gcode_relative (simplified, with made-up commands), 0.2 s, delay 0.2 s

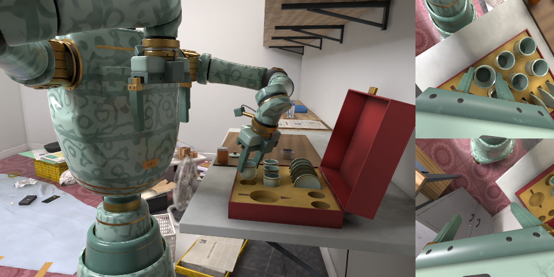R 384 -156 260, 0 0 -100, 0 100 0, 110. L 401 149 91, -38 12 -92, 29 96 0, 45. Base. Camera 823 -562 362, -61 76 -23, 78 63 1

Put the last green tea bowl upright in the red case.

T2 G91 G1 X0.3 Y0.3 Z-12.5 A0.0 B0.0 C0.0 S34.0
